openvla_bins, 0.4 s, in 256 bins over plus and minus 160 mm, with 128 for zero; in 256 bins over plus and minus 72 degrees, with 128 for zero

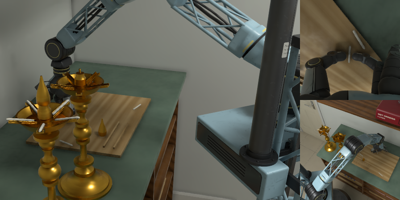R -328 63 1578, -3 90 43, -52 -38 77, 14, tips 0 -22 157, 30 120 161, 0 16 159, -30 120 161. Base. Camera 756, 3 -90 -43

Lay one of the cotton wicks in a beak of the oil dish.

128 128 128 128 128 128 23 128 125 130 128 131 125 128 133 132 128 132 126 128 128 128
